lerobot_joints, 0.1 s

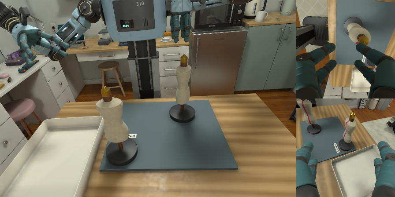R joints 26 48 8 108 -83 88 -134, 496 -256 1158, 40 75 -52, 91 -39 13, 112, tips 19 -66 131, 19 66 131, -19 66 131, -19 -66 131. L joints 103 56 -77 119 108 -107 -109, 384 193 1149, 1 0 -100, 100 8 1, 36, tips 19 26 131, 19 -26 131, -19 -26 131, -19 26 131. Torso joints 733. Base. Camera 1032 118 1322, -82 -8 -56, -4 100 -9
{"right_j1.pos": 25.5, "right_j2.pos": 47.9, "right_j3.pos": 8.5, "right_j4.pos": 108.1, "right_j5.pos": -82.8, "right_j6.pos": 88.3, "right_j7.pos": -133.6, "right_grip.pos": 100, "right_thumb_x.pos": 18.6, "right_thumb_y.pos": -65.8, "right_thumb_z.pos": 131.2, "right_index_x.pos": 18.6, "right_index_y.pos": 65.7, "right_index_z.pos": 131.2, "right_middle_x.pos": -18.6, "right_middle_y.pos": 65.7, "right_middle_z.pos": 131.2, "right_ring_x.pos": -18.6, "right_ring_y.pos": -65.7, "right_ring_z.pos": 131.2, "left_j1.pos": 103.0, "left_j2.pos": 55.9, "left_j3.pos": -77.0, "left_j4.pos": 119.1, "left_j5.pos": 107.9, "left_j6.pos": -106.7, "left_j7.pos": -109.1, "left_grip.pos": 32, "left_thumb_x.pos": 18.5, "left_thumb_y.pos": 26.0, "left_thumb_z.pos": 131.4, "left_index_x.pos": 18.6, "left_index_y.pos": -26.0, "left_index_z.pos": 131.3, "left_middle_x.pos": -18.6, "left_middle_y.pos": -25.9, "left_middle_z.pos": 131.0, "left_ring_x.pos": -18.6, "left_ring_y.pos": 25.9, "left_ring_z.pos": 131.1, "t1.pos": 733.3, "forward.pos": 0.0, "left.pos": 0.0, "turn_left.pos": 0.0}

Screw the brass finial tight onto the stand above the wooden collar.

{"right_j1.pos": 25.5, "right_j2.pos": 47.9, "right_j3.pos": 8.4, "right_j4.pos": 108.0, "right_j5.pos": -82.9, "right_j6.pos": 88.3, "right_j7.pos": -133.7, "right_grip.pos": 100, "right_thumb_x.pos": 18.6, "right_thumb_y.pos": -65.8, "right_thumb_z.pos": 131.2, "right_index_x.pos": 18.6, "right_index_y.pos": 65.7, "right_index_z.pos": 131.2, "right_middle_x.pos": -18.6, "right_middle_y.pos": 65.7, "right_middle_z.pos": 131.2, "right_ring_x.pos": -18.6, "right_ring_y.pos": -65.7, "right_ring_z.pos": 131.2, "left_j1.pos": 106.1, "left_j2.pos": 58.5, "left_j3.pos": -76.3, "left_j4.pos": 123.1, "left_j5.pos": 112.7, "left_j6.pos": -107.7, "left_j7.pos": -106.5, "left_grip.pos": 32, "left_thumb_x.pos": 18.3, "left_thumb_y.pos": 25.2, "left_thumb_z.pos": 130.7, "left_index_x.pos": 18.6, "left_index_y.pos": -25.9, "left_index_z.pos": 131.4, "left_middle_x.pos": -18.6, "left_middle_y.pos": -25.6, "left_middle_z.pos": 131.2, "left_ring_x.pos": -18.6, "left_ring_y.pos": 25.6, "left_ring_z.pos": 131.4, "t1.pos": 733.9, "forward.pos": 0.0, "left.pos": 0.0, "turn_left.pos": 0.0}
